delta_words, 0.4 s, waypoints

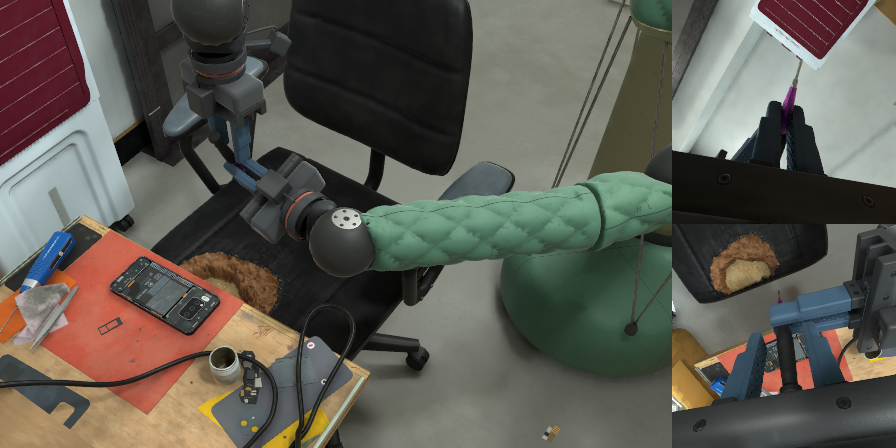R -149 599 690, -1 100 -1, 72 0 -69, 34. L -146 638 692, -72 0 69, -64 39 -66, 7. Camera 817, -1 74 67, 100 1 0

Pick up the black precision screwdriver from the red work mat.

R right 3 down 10 away 3 tipaway 0 L right 1 near 1 tipnear 17 tipleft 16 close 7
